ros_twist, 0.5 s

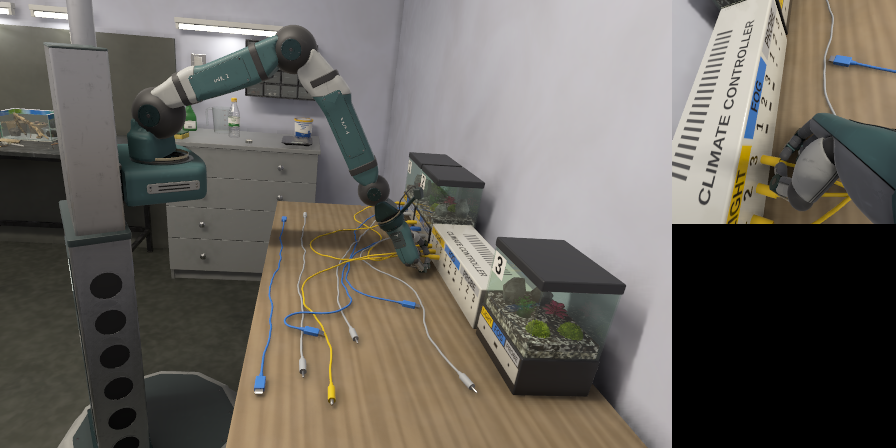R 608 -372 31, 87 2 -49, -38 -59 -71, 0, tips 17 34 107, 19 54 110, 7 45 62. Base. Camera -174 -1076 491, 53 77 -35, 84 -54 8

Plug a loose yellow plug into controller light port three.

twist: {linear: {x: 0.011, y: -0.005, z: 0.002}, angular: {x: 0.00, y: 0.00, z: 0.00}}
gripper: {position: 0.000}
thumb: {thumb_x: 0.000, thumb_y: 0.000, thumb_z: 0.000}
index: {index_x: 0.000, index_y: 0.000, index_z: 0.000}
middle: {middle_x: 0.000, middle_y: 0.000, middle_z: 0.000}
cmd_vel: {linear: {x: 0.000, y: 0.000}, angular: {z: 0.000}}
